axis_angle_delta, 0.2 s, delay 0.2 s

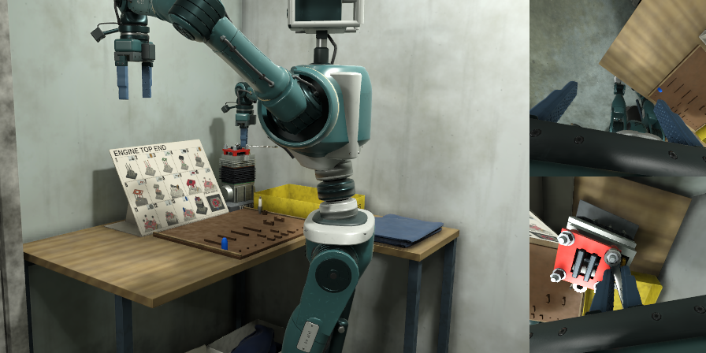R 411 -670 1064, 1 -1 -100, 4 -100 2, 12. L 429 231 1283, 0 0 -100, 0 -100 0, 110. Base. Camera -165 1453 1330, 22 -96 -18, -97 -23 2

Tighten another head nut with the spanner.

right position: 0.0 0.0 0.0; rotation: 0.04 -0.08 -1.00 3.2; gripper: 0.0
left position: 0.0 0.0 0.0
base: 0.0 0.0 0.0
